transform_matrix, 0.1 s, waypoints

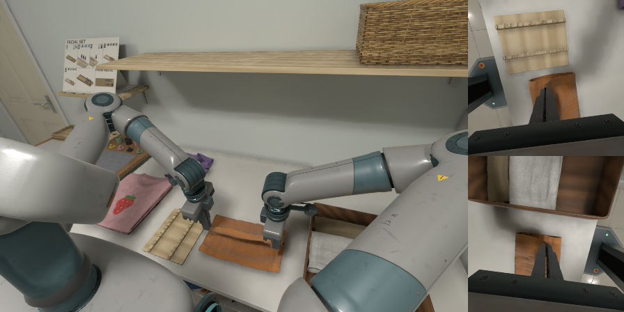R 447 -190 905, 13 0 -99, -99 0 -13, 4. L 440 57 905, 12 0 -99, 99 -1 12, 3. Base. Camera 5 -261 1533, 77 34 -54, 36 -93 -7
right matrix: -0.001 -0.992 0.125 0.447 -1.000 0.001 0.001 -0.190 -0.001 -0.125 -0.992 0.905; gripper: 0.004
left matrix: 0.006 0.992 0.123 0.440 1.000 -0.006 -0.001 0.057 -0.001 0.123 -0.992 0.905; gripper: 0.003
base: 0.000 0.000 0.000

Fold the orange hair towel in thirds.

right matrix: 0.001 -0.992 0.127 0.428 -1.000 0.000 0.002 -0.191 -0.002 -0.127 -0.992 0.875; gripper: 0.002
left matrix: 0.000 0.997 0.075 0.420 1.000 0.000 0.001 0.057 0.001 0.075 -0.997 0.876; gripper: 0.000
base: 0.000 0.000 0.001
